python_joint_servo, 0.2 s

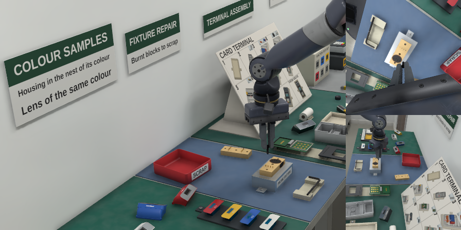R joints 13 36 90 0 55 -138, 492 -97 105, -1 0 -100, 81 58 -1, 9. Torso joints 458. Base. Camera 107 1318 792, 40 -84 -37, -91 -40 -7
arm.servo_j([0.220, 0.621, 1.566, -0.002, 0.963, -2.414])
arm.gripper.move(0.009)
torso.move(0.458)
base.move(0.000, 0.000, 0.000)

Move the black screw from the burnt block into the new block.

arm.servo_j([0.242, 0.661, 1.499, 0.001, 0.990, -2.073])
arm.gripper.move(0.000)
